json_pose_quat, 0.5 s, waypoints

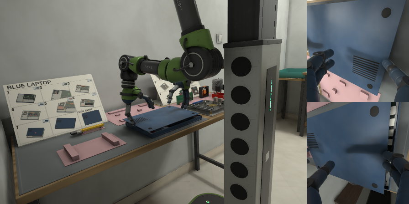R 264 -36 78, 9 45 -89, -16 -87 -46, 97, tips 0 -57 145, 12 58 146, -12 58 147. L 302 181 79, -8 -45 -89, 16 88 -45, 98, tips 0 59 145, 12 -56 146, -12 -55 146. Base. Camera -351 770 343, 68 -69 -24, -73 -68 -9
{"right": {"position": [0.264, -0.036, 0.078], "rotation": [0.235, -0.968, 0.087, -0.024], "gripper": 0.097, "thumb": [0.000, -0.057, 0.145], "index": [0.012, 0.058, 0.146], "middle": [-0.012, 0.058, 0.147]}, "left": {"position": [0.302, 0.181, 0.079], "rotation": [0.019, -0.088, -0.969, 0.232], "gripper": 0.098, "thumb": [0.000, 0.059, 0.145], "index": [0.012, -0.056, 0.146], "middle": [-0.012, -0.055, 0.146]}, "base": [0.000, 0.000, 0.000]}

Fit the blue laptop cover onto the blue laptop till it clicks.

{"right": {"position": [0.264, -0.041, 0.075], "rotation": [0.241, -0.967, 0.084, -0.021], "gripper": 0.083, "index": [0.012, 0.043, 0.148], "middle": [-0.012, 0.042, 0.148]}, "left": {"position": [0.301, 0.171, 0.074], "rotation": [0.025, -0.091, -0.966, 0.241], "gripper": 0.082, "thumb": [0.000, 0.040, 0.146], "middle": [-0.012, -0.056, 0.146]}}
